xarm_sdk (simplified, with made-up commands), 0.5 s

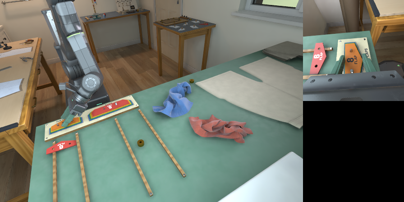R 405 -106 817, 2 -76 -65, -100 -2 0, 48. Base. Camera 1059 56 1302, -73 30 -61, 43 90 -8
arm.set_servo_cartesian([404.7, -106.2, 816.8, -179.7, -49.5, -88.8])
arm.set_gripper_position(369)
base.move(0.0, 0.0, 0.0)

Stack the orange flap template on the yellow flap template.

arm.set_servo_cartesian([405.2, -106.5, 815.8, -179.9, -49.4, -88.7])
arm.set_gripper_position(454)
base.move(0.0, 0.2, 0.0)
